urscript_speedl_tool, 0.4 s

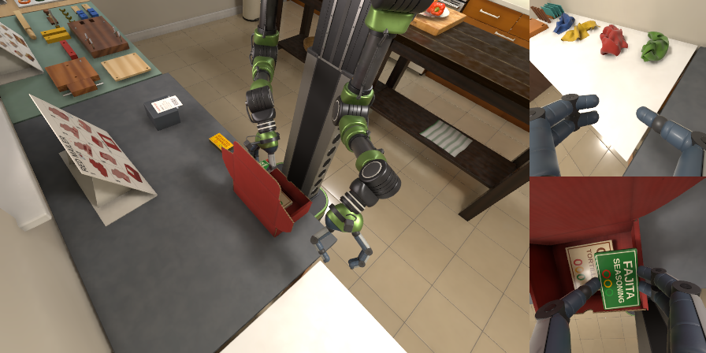R 46 739 591, -11 97 -19, -59 9 80, 48, tips 0 -31 145, 12 34 147, -12 35 146. L 239 648 218, -6 62 -78, -95 20 23, 45, tips 0 32 130, 12 -31 131, -12 -30 131. Base. Camera 864, 7 80 59, 100 -8 0

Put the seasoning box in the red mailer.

speedl(in_tool([-0.018, -0.214, 0.050, -0.17, -0.23, -0.16]), a=5) # right
rq_move(186) # right
set_thumb([0.000, 0.000, 0.000]) # right
set_index([0.000, 0.000, 0.000]) # right
set_middle([0.000, 0.000, 0.000]) # right
speedl(in_tool([0.000, -0.001, 0.001, 0.00, 0.00, 0.00]), a=5) # left
rq_move(164) # left
set_thumb([0.000, 0.000, 0.000]) # left
set_index([0.000, 0.000, 0.000]) # left
set_middle([0.000, 0.000, 0.000]) # left
set_base([0.000, 0.000, 0.000])
